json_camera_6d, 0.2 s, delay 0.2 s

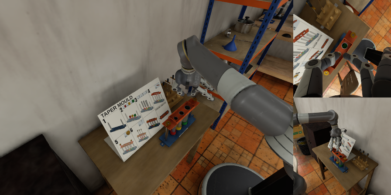R 204 -22 795, 15 55 82, 97 8 -23, 10, tips 0 -20 174, 30 122 160, 0 13 175, -30 123 159. Base. Camera 822, -1 -72 -69
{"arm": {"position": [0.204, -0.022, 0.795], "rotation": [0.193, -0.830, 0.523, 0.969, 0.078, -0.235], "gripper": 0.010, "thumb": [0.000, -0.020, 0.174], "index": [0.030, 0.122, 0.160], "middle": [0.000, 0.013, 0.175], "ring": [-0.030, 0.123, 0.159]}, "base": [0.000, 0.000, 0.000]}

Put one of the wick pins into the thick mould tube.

{"arm": {"position": [0.182, -0.088, 0.864], "rotation": [0.132, -0.888, 0.441, 0.982, 0.058, -0.179], "gripper": 0.022, "thumb": [0.000, -0.024, 0.176], "index": [0.030, 0.125, 0.157], "middle": [0.000, 0.021, 0.178], "ring": [-0.030, 0.125, 0.157]}, "base": [0.000, 0.000, 0.000]}
